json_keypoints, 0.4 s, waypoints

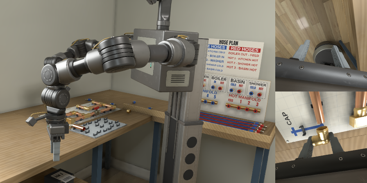R 505 -393 47, 0 0 -100, -59 80 0, 41. L 580 278 92, 0 0 -100, 2 -100 0, 60. Base. Camera 697 1273 542, -38 -90 -20, -92 38 7
{"right": {"points": [505.2, -392.7, 166.9, 522.9, -417.1, 46.8, 486.5, -368.0, 47.0]}, "left": {"points": [579.3, 277.7, 211.9, 580.5, 237.6, 91.9, 578.8, 317.7, 91.9]}, "base": [0.0, 0.0, 0.000]}

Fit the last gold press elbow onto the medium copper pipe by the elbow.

{"right": {"points": [505.1, -393.3, 150.5, 511.0, -401.7, 30.4, 498.3, -384.5, 30.5]}, "left": {"points": [579.7, 277.7, 211.8, 580.7, 237.6, 91.8, 578.9, 317.8, 91.8]}}
